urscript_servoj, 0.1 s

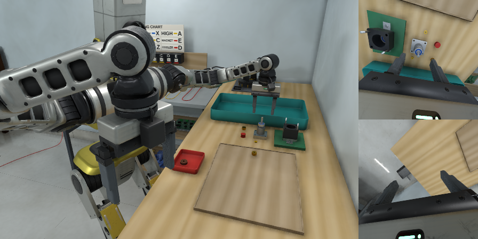R joints 125 44 -100 83 -67 107 -141, 462 -257 1099, 0 0 -100, 0 100 0, 110. L joints -22 74 44 103 80 -114 116, 304 521 925, 0 0 -100, -91 -41 0, 64. Torso joints 337. Base. Camera 758 -473 1369, -63 65 -42, 73 68 -3
servoj([2.1740, 0.7744, -1.7539, 1.4414, -1.1724, 1.8654, -2.4546]) # right
rq_move(0) # right
servoj([-0.3770, 1.2956, 0.7594, 1.8036, 1.3894, -1.9822, 2.0320]) # left
rq_move(107) # left
set_torso([0.337])
set_base([0.000, 0.000, 0.0000])

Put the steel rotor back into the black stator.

rq_move(200) # left
